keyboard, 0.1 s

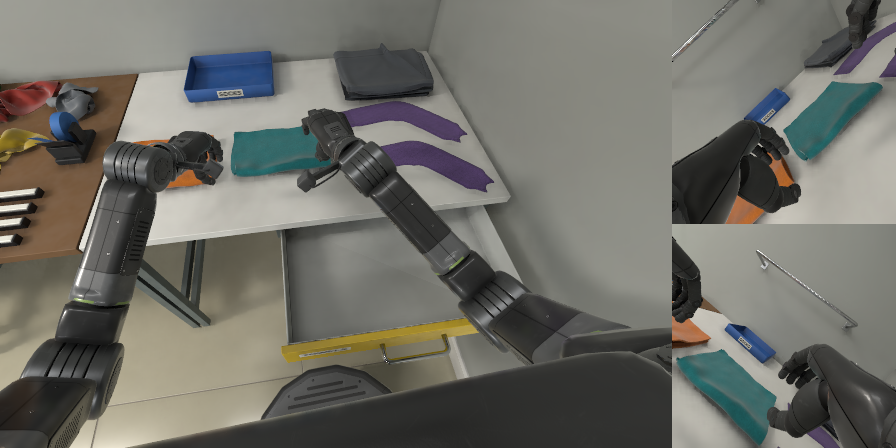R -47 478 532, -26 81 53, -36 -59 72, 41, tips 15 19 124, 21 75 125, 4 75 125, -12 75 122, -27 77 109. L -270 511 485, 2 97 26, -9 26 -96, 42, tips 15 -18 125, 21 -75 125, 4 -75 125, -13 -76 122, -27 -78 109. Base. Head -10 56. Camera 1434, 0 83 55, 100 0 0

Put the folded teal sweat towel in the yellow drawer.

R> d4 f1 w4 e2 x1
